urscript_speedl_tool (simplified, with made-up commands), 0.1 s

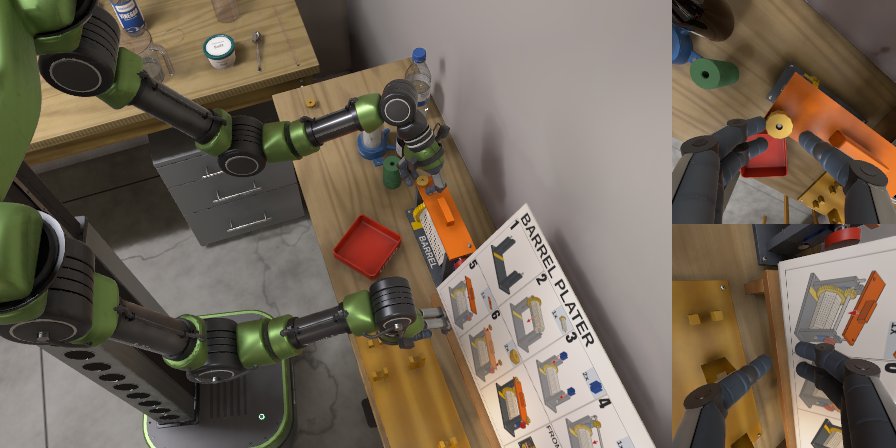R 112 1234 427, 62 76 18, 73 -65 21, 23, tips 0 -21 145, 12 20 146, -12 19 147. L 105 1187 749, 0 100 0, 72 0 -69, 31, tips 0 24 145, 12 -26 147, -12 -23 147. Base. Camera 1356, -6 87 48, 100 7 0

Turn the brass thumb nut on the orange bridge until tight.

right: speedl(in_tool([0.004, 0.004, 0.008, 0.00, 0.00, 0.00]), a=5)
right: rq_move(208)
right: set_thumb([0.000, 0.000, 0.000])
right: set_index([0.000, 0.000, 0.000])
right: set_middle([0.000, 0.000, 0.000])
left: speedl(in_tool([0.012, -0.004, 0.005, 0.00, 0.00, 0.00]), a=5)
left: rq_move(194)
left: set_thumb([0.000, 0.000, 0.000])
left: set_index([0.000, 0.000, 0.000])
left: set_middle([0.000, 0.000, 0.000])
set_base([0.000, 0.000, 0.00])
